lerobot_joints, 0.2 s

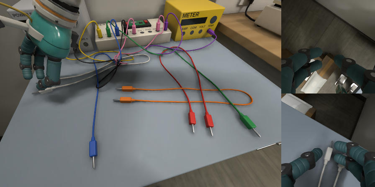R joints 73 21 -71 80 -89 49 -152, 418 163 50, -10 65 -75, 85 45 28, 18, tips 0 -18 145, 12 18 146, -12 17 147. L joints 111 88 -104 108 -92 83 -18, 449 424 240, 13 31 -94, 53 -82 -20, 18, tips 0 18 146, 12 -18 147, -12 -17 147. Torso joints 485. Base. Head -15 52. Camera 181 -19 234, 59 -15 -79, -25 -97 0
{"right_j1.pos": 72.6, "right_j2.pos": 21.2, "right_j3.pos": -71.4, "right_j4.pos": 79.8, "right_j5.pos": -88.7, "right_j6.pos": 49.2, "right_j7.pos": -151.9, "right_grip.pos": 14, "right_thumb_x.pos": 0.0, "right_thumb_y.pos": -17.8, "right_thumb_z.pos": 145.4, "right_index_x.pos": 11.5, "right_index_y.pos": 17.7, "right_index_z.pos": 146.4, "right_middle_x.pos": -11.5, "right_middle_y.pos": 17.0, "right_middle_z.pos": 146.7, "left_j1.pos": 111.4, "left_j2.pos": 88.1, "left_j3.pos": -103.9, "left_j4.pos": 108.0, "left_j5.pos": -91.5, "left_j6.pos": 83.0, "left_j7.pos": -18.5, "left_grip.pos": 15, "left_thumb_x.pos": 0.0, "left_thumb_y.pos": 18.3, "left_thumb_z.pos": 145.9, "left_index_x.pos": 11.5, "left_index_y.pos": -17.5, "left_index_z.pos": 147.0, "left_middle_x.pos": -11.5, "left_middle_y.pos": -16.9, "left_middle_z.pos": 146.5, "t1.pos": 485.3, "forward.pos": 0.0, "left.pos": 0.0, "turn_left.pos": 0.0, "pan.pos": -14.6, "tilt.pos": 52.3}

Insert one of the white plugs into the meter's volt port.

{"right_j1.pos": 72.2, "right_j2.pos": 20.6, "right_j3.pos": -71.5, "right_j4.pos": 78.6, "right_j5.pos": -88.5, "right_j6.pos": 49.1, "right_j7.pos": -152.8, "right_grip.pos": 15, "right_thumb_x.pos": 0.0, "right_thumb_y.pos": -19.0, "right_thumb_z.pos": 145.4, "right_index_x.pos": 11.5, "right_index_y.pos": 17.3, "right_index_z.pos": 147.1, "right_middle_x.pos": -11.5, "right_middle_y.pos": 17.1, "right_middle_z.pos": 146.1, "left_j1.pos": 111.4, "left_j2.pos": 88.1, "left_j3.pos": -103.9, "left_j4.pos": 108.0, "left_j5.pos": -91.5, "left_j6.pos": 83.0, "left_j7.pos": -18.5, "left_grip.pos": 14, "left_thumb_x.pos": 0.0, "left_thumb_y.pos": 18.1, "left_thumb_z.pos": 145.9, "left_index_x.pos": 11.5, "left_index_y.pos": -18.2, "left_index_z.pos": 146.9, "left_middle_x.pos": -11.5, "left_middle_y.pos": -16.8, "left_middle_z.pos": 146.6, "t1.pos": 485.3, "forward.pos": 0.0, "left.pos": 0.0, "turn_left.pos": 0.0, "pan.pos": -14.4, "tilt.pos": 52.3}
